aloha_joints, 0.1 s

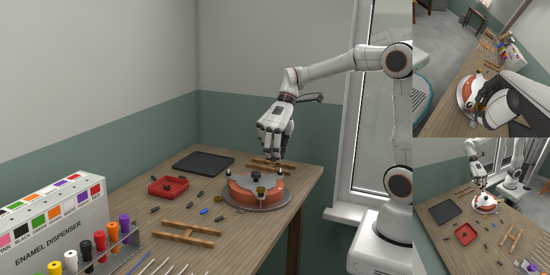R joints 23 5 106 6 97 -144, 489 -45 118, 0 0 -100, 14 99 0, 20, tips 22 46 176, 33 88 178, 8 86 177, -14 61 79, -31 59 72. Torso joints 353. Base. Camera 41 1217 648, 48 -81 -33, -86 -51 -1
[0.393, 0.087, 1.855, 0.109, 1.701, -2.509, 0.14, 0.022, 0.046, 0.176, 0.033, 0.088, 0.178, 0.008, 0.086, 0.177, -0.014, 0.061, 0.079, -0.031, 0.059, 0.072, 0.353, 0.000, 0.000, 0.000]

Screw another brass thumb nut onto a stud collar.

[0.361, 0.146, 1.799, 0.049, 1.783, -2.618, 0.04, 0.024, 0.064, 0.171, 0.032, 0.078, 0.175, 0.008, 0.079, 0.174, -0.014, 0.061, 0.079, -0.031, 0.059, 0.072, 0.353, 0.000, 0.000, 0.000]
